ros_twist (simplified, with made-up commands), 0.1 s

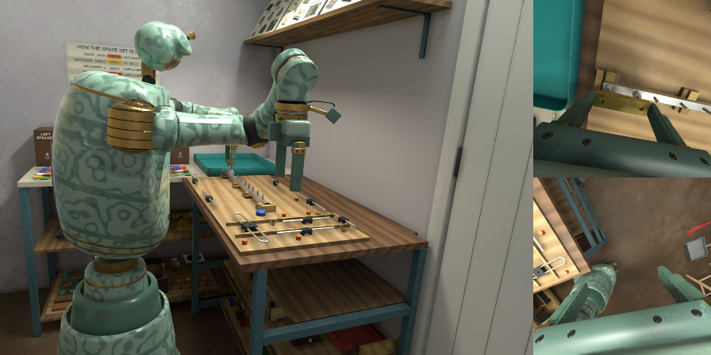R 412 -390 271, 0 0 -100, 0 -100 0, 110. L 417 634 110, 0 0 -100, 17 -99 0, 83. Base. Camera 207 -1095 440, 22 95 -23, 98 -21 6

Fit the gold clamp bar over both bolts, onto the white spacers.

right_twist: {linear: {x: 0.000, y: 0.000, z: 0.000}, angular: {x: 0.00, y: 0.00, z: 0.00}}
right_gripper: {position: 0.110}
left_twist: {linear: {x: -0.004, y: 0.003, z: -0.027}, angular: {x: 0.00, y: 0.00, z: 0.00}}
left_gripper: {position: 0.073}
cmd_vel: {linear: {x: 0.000, y: 0.000}, angular: {z: 0.00}}
